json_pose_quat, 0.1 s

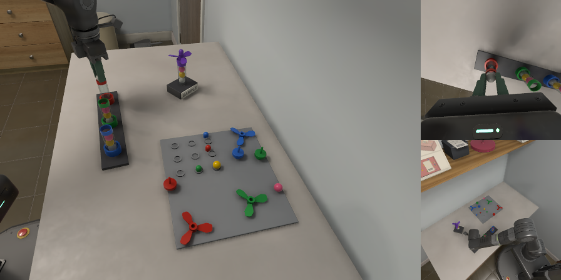R 323 442 111, 0 0 -100, 67 -75 0, 21. Base. Camera 670 -244 573, 1 69 -72, 100 4 5
{"arm": {"position": [0.323, 0.442, 0.111], "rotation": [0.001, -0.934, -0.357, 0.000], "gripper": 0.021}, "base": [0.000, 0.000, 0.000]}

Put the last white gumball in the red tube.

{"arm": {"position": [0.323, 0.442, 0.110], "gripper": 0.033}}
